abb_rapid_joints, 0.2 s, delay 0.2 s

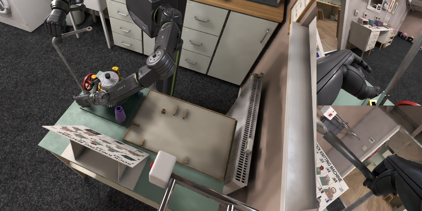R joints 89 13 -62 89 59 -55 22, 574 132 483, 38 36 -85, 49 70 52, 0, tips 8 44 99, 15 40 103, 5 38 52, -8 36 47, -18 35 43. L joints 97 49 -132 84 33 22 125, 599 170 196, -6 -85 -53, -100 7 1, 22, tips 13 -15 105, 13 -64 106, 5 -36 62, -8 -34 56, -18 -33 50. Torso joints 711. Base. Camera 644 853 981, -35 -43 -83, -81 59 4
T_ROB_R: MoveAbsJ [89.2,12.6,-62.0,89.3,58.8,-55.4,22.4], vmax, fine, tool0;
T_ROB_R: g_MoveTo 0.0;
T_ROB_R: Set_thumb [8.3,44.2,99.5];
T_ROB_R: Set_index [15.1,39.8,102.6];
T_ROB_R: Set_middle [5.3,38.2,52.3];
T_ROB_R: Set_ring [-8.2,35.7,46.8];
T_ROB_R: Set_little [-18.1,34.6,42.8];
T_ROB_L: MoveAbsJ [97.1,48.7,-132.1,84.1,33.1,21.7,125.3], vmax, fine, tool0;
T_ROB_L: g_MoveTo 22.0;
T_ROB_L: Set_thumb [12.5,-15.3,104.5];
T_ROB_L: Set_index [13.1,-63.5,105.9];
T_ROB_L: Set_middle [5.5,-36.4,62.3];
T_ROB_L: Set_ring [-8.2,-33.8,56.0];
T_ROB_L: Set_little [-17.5,-33.0,50.0];
Set_torso [710.6];
Set_base [0.0,0.0,0.0];

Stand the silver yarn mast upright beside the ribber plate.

T_ROB_R: MoveAbsJ [89.5,12.6,-64.0,93.4,51.8,-58.8,30.6], vmax, fine, tool0;
T_ROB_R: Set_thumb [23.1,68.1,82.5];
T_ROB_R: Set_index [18.3,24.5,94.4];
T_ROB_R: Set_middle [5.3,37.6,52.6];
T_ROB_R: Set_ring [-8.5,35.4,47.1];
T_ROB_R: Set_little [-17.8,34.7,42.9];
T_ROB_L: MoveAbsJ [96.8,48.7,-131.9,84.0,33.2,21.7,125.1], vmax, fine, tool0;
T_ROB_L: g_MoveTo 22.3;
T_ROB_L: Set_thumb [12.6,-15.1,104.6];
T_ROB_L: Set_index [13.1,-63.7,105.9];
T_ROB_L: Set_middle [5.4,-36.5,61.7];
T_ROB_L: Set_ring [-8.3,-33.6,55.6];
T_ROB_L: Set_little [-17.7,-33.0,49.6];
Set_torso [712.0];
